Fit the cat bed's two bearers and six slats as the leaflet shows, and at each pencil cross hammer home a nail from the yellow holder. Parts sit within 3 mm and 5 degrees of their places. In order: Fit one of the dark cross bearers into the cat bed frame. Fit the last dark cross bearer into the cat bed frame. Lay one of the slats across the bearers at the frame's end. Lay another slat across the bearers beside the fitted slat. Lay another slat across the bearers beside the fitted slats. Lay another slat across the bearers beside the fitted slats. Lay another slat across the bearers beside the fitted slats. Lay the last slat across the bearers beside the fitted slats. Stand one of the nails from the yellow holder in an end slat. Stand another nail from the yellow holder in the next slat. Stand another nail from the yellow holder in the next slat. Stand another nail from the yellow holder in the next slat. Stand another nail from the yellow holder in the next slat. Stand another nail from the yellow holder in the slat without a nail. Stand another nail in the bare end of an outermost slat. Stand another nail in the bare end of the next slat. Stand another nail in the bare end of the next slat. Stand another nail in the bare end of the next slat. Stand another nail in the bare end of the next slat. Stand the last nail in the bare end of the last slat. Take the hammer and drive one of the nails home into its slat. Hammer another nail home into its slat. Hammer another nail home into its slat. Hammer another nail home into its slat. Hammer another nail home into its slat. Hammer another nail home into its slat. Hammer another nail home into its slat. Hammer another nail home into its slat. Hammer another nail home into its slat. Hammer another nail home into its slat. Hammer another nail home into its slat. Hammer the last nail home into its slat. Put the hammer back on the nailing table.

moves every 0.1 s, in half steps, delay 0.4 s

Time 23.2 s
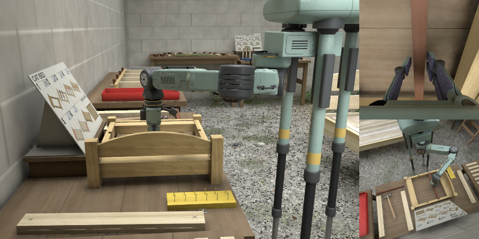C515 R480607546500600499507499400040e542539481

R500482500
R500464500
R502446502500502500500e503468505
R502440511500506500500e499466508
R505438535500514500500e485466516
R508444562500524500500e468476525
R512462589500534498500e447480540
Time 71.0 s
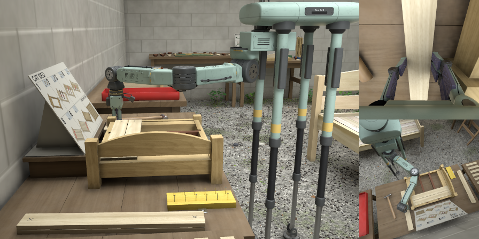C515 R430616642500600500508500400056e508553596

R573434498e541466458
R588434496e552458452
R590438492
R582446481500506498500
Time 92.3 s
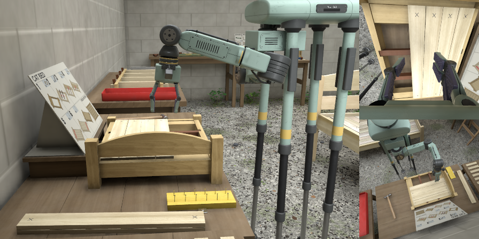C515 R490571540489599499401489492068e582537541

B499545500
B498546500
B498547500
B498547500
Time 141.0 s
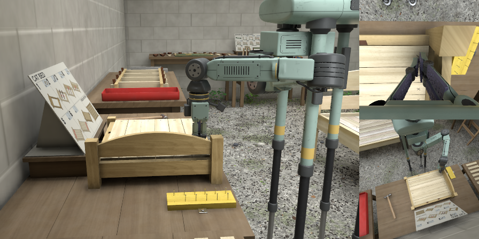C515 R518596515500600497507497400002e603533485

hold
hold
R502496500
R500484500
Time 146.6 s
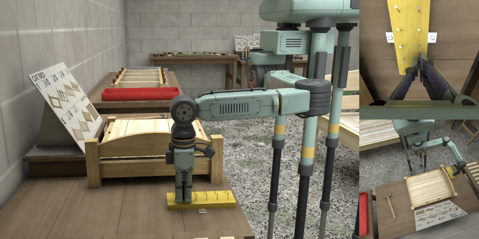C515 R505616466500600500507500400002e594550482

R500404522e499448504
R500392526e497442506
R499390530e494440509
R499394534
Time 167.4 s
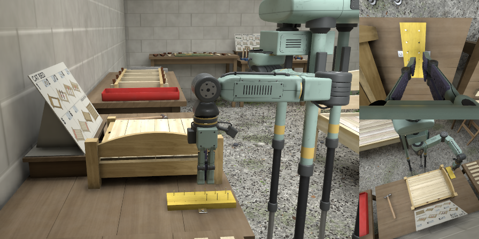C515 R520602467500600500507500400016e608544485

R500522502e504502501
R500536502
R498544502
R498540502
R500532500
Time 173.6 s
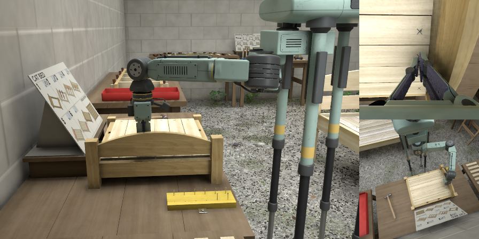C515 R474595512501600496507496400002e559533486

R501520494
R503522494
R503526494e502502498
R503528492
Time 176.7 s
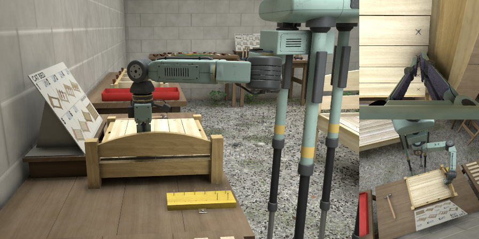C515 R475596512501600499507499400010e561534486

R500452500e499474506
R498440500e501466508
R500420500e500460510
R505408495e506456511
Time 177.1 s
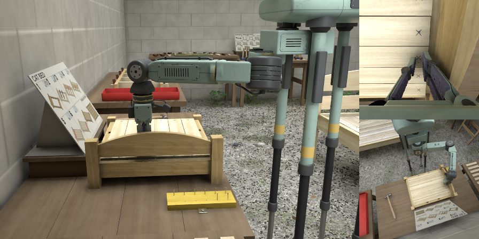C515 R475595512501600499507499400016e561534486

R531420472
R559450449
R578476431
R585492426e596506485
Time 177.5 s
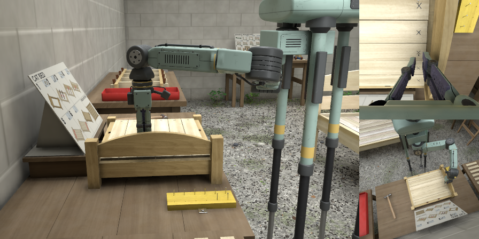C515 R475583512501600499507499400016e561528487

R587502427e597510489
R589504423502500500500e596510495
R589512425
R587522427
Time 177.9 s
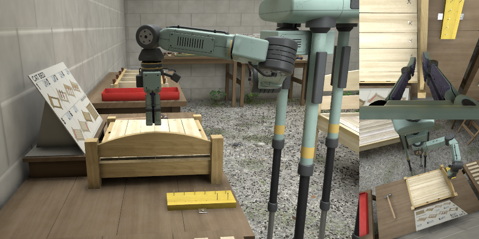C515 R485571503501600499507499400016e572523486

R580538432
R575556435e574536506
R563574445e564540506
R554586454e556544507
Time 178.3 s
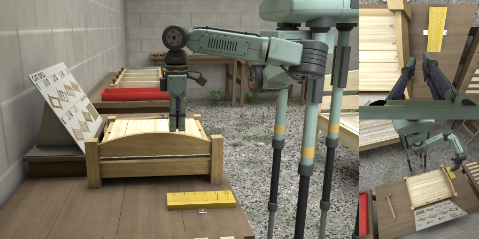C515 R503571488500600500507500400016e592526485

R545592461500498500500e544550505
R538590468e538546506
R526572478
R516548486
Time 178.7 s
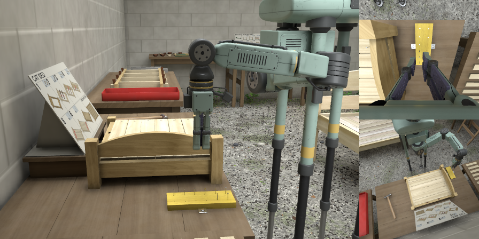C515 R519582475500600500507500400016e607534486

R507520493
hold
hold
hold
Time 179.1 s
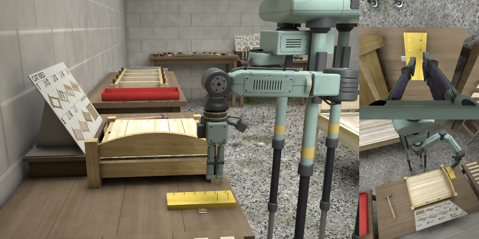C515 R527600468500600501508501400016e615543487

hold
R500512502
R500524502
R500538502
R498542500
R498540500
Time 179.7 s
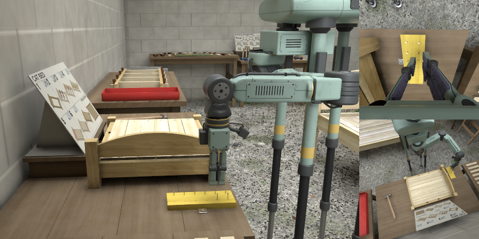C515 R528602467500600500508500400016e616544487

R500534500
R500526500
R500522500e500504500
R500514500
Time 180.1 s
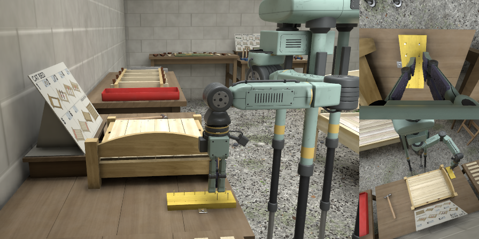C515 R527609468500600500508500400016e616548487

hold
hold
R500500500500500500484
hold
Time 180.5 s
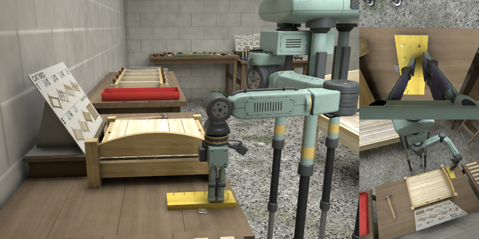C515 R527615468500600500508500400016e615551487

hold
hold
hold
hold
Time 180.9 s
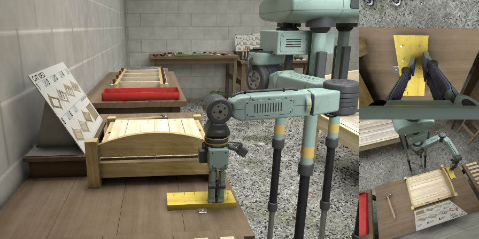C515 R527616467500600500508500400014e616551487

hold
hold
hold
hold
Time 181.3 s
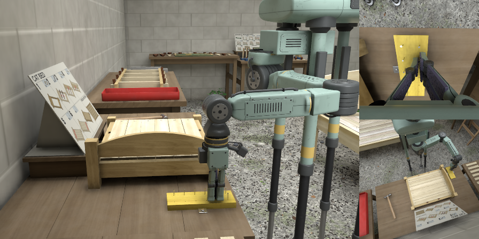C515 R527616467500600500508500400002e615551487

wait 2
R500486500
R500472502
R495458503
R489450506
R480434513e483466495
R471416518e473456494
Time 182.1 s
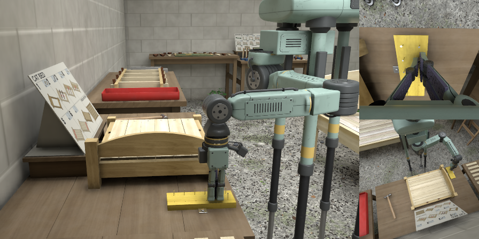C515 R527615467500600500508500400002e616551487

R468404521e468446495
R466402523e466446497
R464404523e462448498
R459402526e458448499
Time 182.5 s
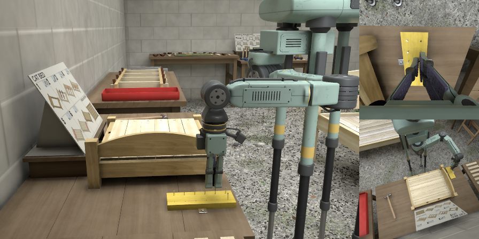C515 R525604469500600500508500400002e614546486

R450414533e448454498
R439428541e438458498
R425454549e425464498
R417476554498500500500
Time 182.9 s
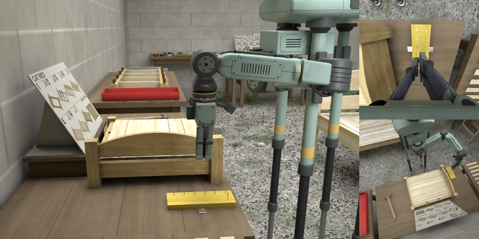C515 R518584473500600500508500400002e607535486

R410492559
R410498559498500502500
R410500559e414490509
R410500559498502502500e413488514
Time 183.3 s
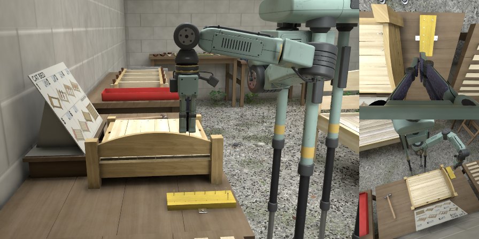C515 R506569481500600500508500400002e594526485

R410500559e410492518
R410500559498500502500e407494524
R410506559e408498528
R414518555497500504500e414504529
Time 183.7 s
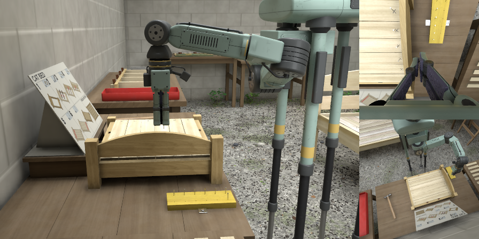C515 R487568493501600499508499400002e575523486

R441546539e445518516
R468568521e473530502
R489566506
R498546502
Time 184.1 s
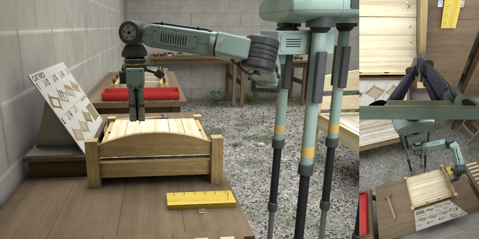C515 R468568505501600498508498400002e556522491

R502522500
hold
hold
hold
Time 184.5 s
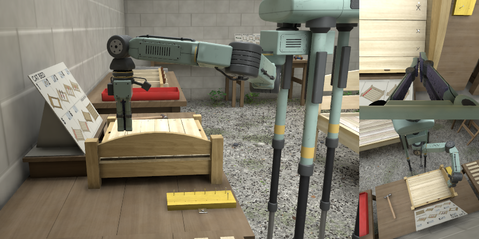C515 R460580511500600497508497400002e548527492

R500514500
R500532500
R500546502
R502548502
R500544502e501514496
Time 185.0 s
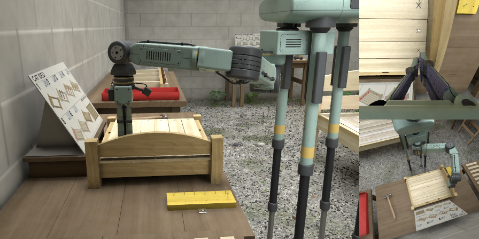C515 R460582511499600497508497400002e548528492

R500534500e500508498
R500524500
R502520498
R501514496
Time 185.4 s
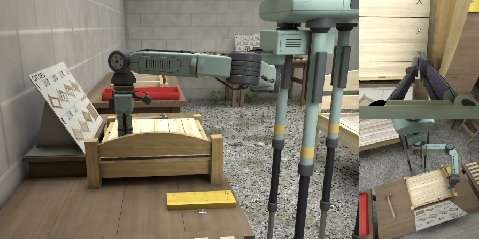C515 R460590511499600497508497400002e548533491

R501516496
R501518494
R501520494
hold
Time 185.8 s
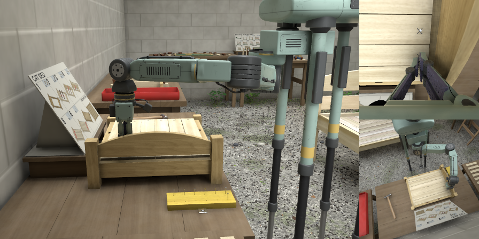C515 R460595511499600497507497400002e548534490

hold
R501522494
R501524492
R501528492
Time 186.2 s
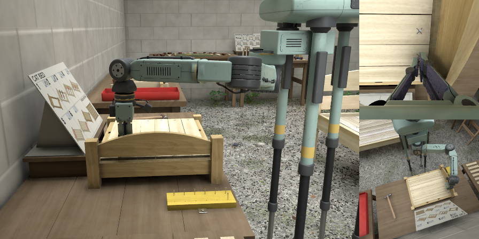C515 R460595511499600497507497400002e548535490

R501530492
hold
hold
R503532492
R503534492
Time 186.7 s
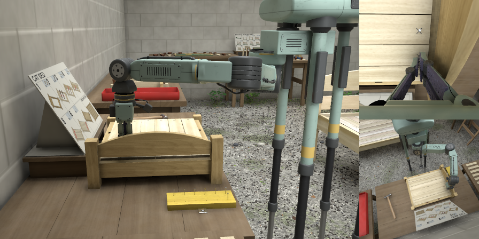C515 R460595511499600497507498400002e548535490

R503534492
R501536492
R501538492
hold
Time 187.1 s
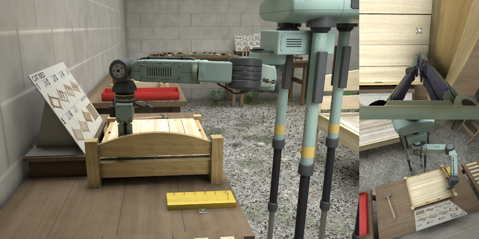C515 R460596511498600497507498400002e548535490

R503538492
hold
R504538490
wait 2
R501532492
R501526494
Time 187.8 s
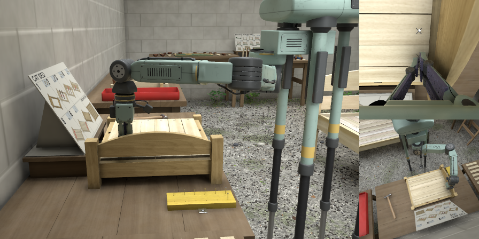C515 R460596511498600498507498400002e548536490

R501522496500500498500
R501516496
R500510498
R500504498500500498510
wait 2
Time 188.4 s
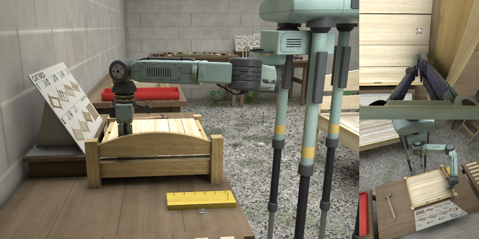C515 R460596511499600498507498400002e548536490

hold
R500496500
R500486500
R500470500e504480503
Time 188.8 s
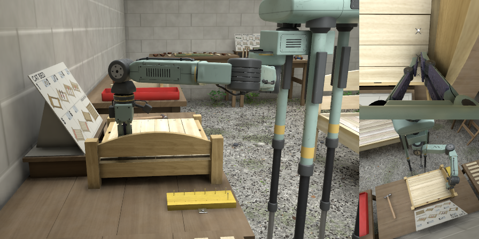C515 R460596511500600498507499400012e548536490

R500456500e503472505
R500444500e505470505
R500428500e501466508
R505414497e505460509
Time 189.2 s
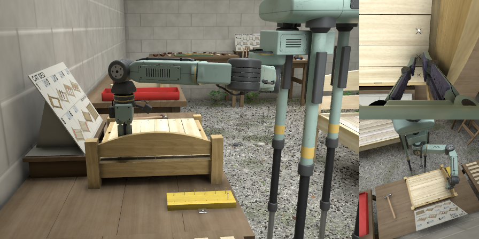C515 R460595511500600498507498400016e548536490

R527418486e526462500
R551440470e553472488
R576468453502498500500e579486476
R589490447e592498472
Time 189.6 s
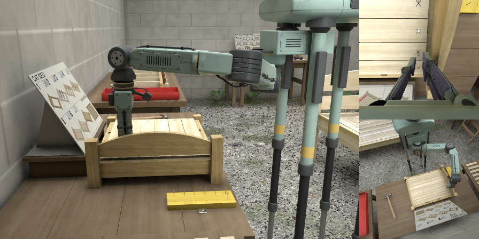C515 R460584511499600498507498400016e548529491

R596500444e597504475
R594502446e594508481
R596502444e598510485
R596500442e595508491
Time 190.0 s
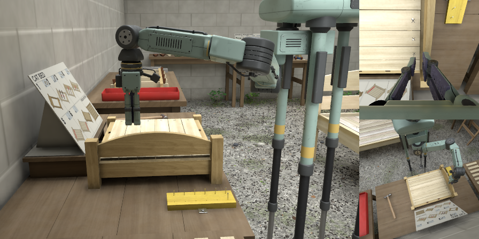C515 R469571506499600499508499400016e558523489

R594504444e592510496
R594508446e587512502
R591520448502500498500e588522504
R589530449e582526507
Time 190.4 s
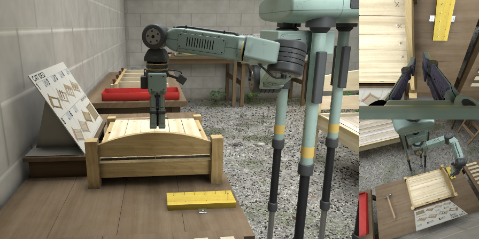C515 R489571494499600499508499400016e579524485

R585548451e580534509
R578562454e571538511
R567576460500500498500e559546509
R558582465e553546510
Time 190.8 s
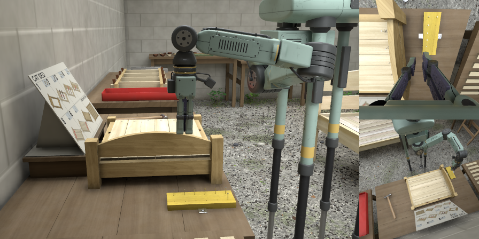C515 R508572483499600499508500400016e598527485

R551584472e547542512
R545580475
R533562481
R520540489
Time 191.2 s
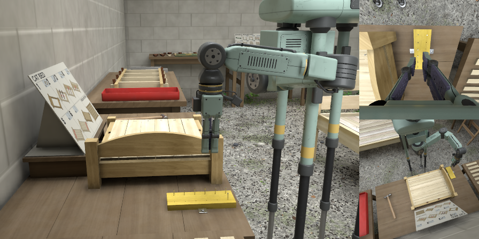C515 R525584474499600500508500400016e613535487

R509520495
hold
hold
hold
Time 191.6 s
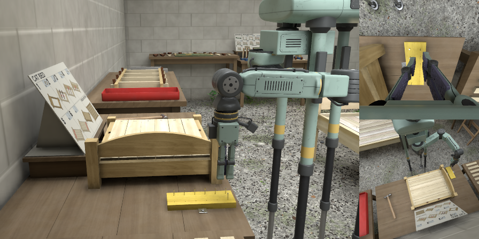C515 R534600469500600501508501400016e622544490

R500510500
R500522500
R500536500
R500542500
R500540500e498516498
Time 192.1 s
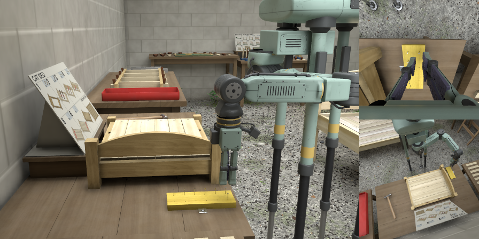C515 R535603468500600500508500400016e623546490

R500534500e498510498
R500526500
R500522500
R500510500
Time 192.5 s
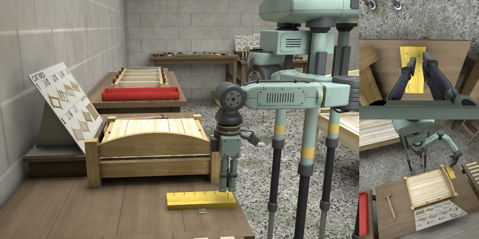C515 R535609468500600500508500400016e623549490

hold
R500500500
R500500500500500500484
hold
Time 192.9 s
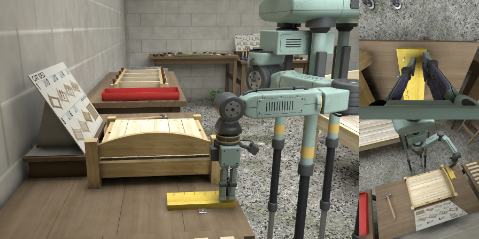C515 R535615468500600500508500400016e623551490

hold
hold
hold
hold
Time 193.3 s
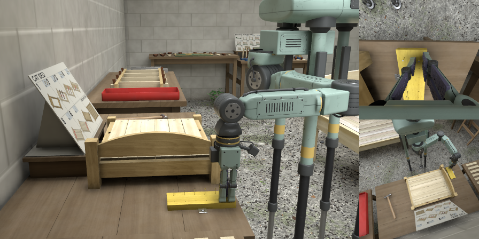C515 R535615468500600500508500400015e623552490

hold
hold
hold
hold
